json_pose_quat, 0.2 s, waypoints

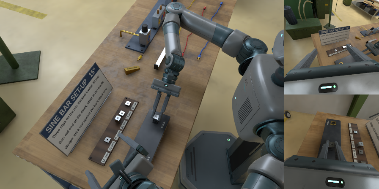R 494 38 948, 26 73 -63, 94 -34 0, 24. L 641 329 1203, 53 -60 -60, -59 -77 24, 128. Base. Camera 519 553 1834, 5 -58 -81, -100 -8 0
{"right": {"position": [0.494, 0.038, 0.948], "rotation": [0.246, -0.739, -0.520, -0.351], "gripper": 0.024}, "left": {"position": [0.641, 0.329, 1.203], "rotation": [0.242, 0.863, -0.238, 0.374], "gripper": 0.128}, "base": [0.000, 0.000, 0.000]}

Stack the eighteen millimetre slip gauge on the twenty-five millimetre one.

{"right": {"position": [0.493, 0.039, 0.943], "gripper": 0.000}, "left": {"position": [0.640, 0.329, 1.203], "rotation": [0.241, 0.863, -0.238, 0.374]}}
